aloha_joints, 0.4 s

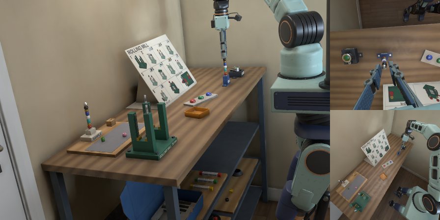R joints 52 50 4 60 -3 69 -60, 445 -488 158, 1 0 -100, -21 98 0, 24. Torso joints 429. Base. Camera -129 1299 516, 44 -84 -31, -90 -43 -12
[0.905, 0.876, 0.072, 1.051, -0.054, 1.208, -1.051, 0.17, 0.429, 0.000, 0.000, 0.000]

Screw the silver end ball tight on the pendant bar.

[0.988, 0.889, 0.242, 1.049, -0.201, 1.219, -1.846, 0.17, 0.429, 0.000, 0.000, 0.000]
